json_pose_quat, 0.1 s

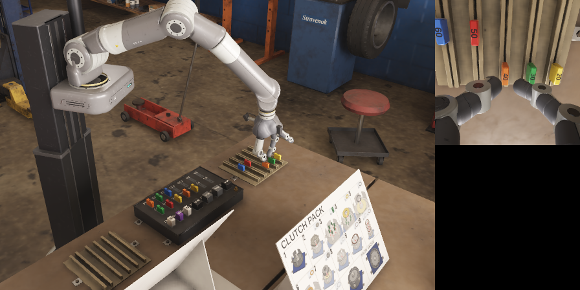R 701 125 78, 5 10 -99, 44 89 11, 13, tips 0 -19 176, 30 125 157, 0 17 178, -30 123 159. Base. Camera 878 -1318 983, -21 83 -52, 97 26 2
{"arm": {"position": [0.701, 0.125, 0.078], "rotation": [0.014, 0.229, 0.972, 0.052], "gripper": 0.013, "thumb": [0.000, -0.019, 0.176], "index": [0.030, 0.125, 0.157], "middle": [0.000, 0.017, 0.178], "ring": [-0.030, 0.123, 0.159]}, "base": [0.000, 0.000, 0.000]}

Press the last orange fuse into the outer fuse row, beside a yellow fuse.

{"arm": {"position": [0.701, 0.125, 0.075], "rotation": [0.015, 0.229, 0.972, 0.053], "thumb": [0.000, -0.019, 0.175], "index": [0.030, 0.124, 0.157], "ring": [-0.030, 0.125, 0.157]}}
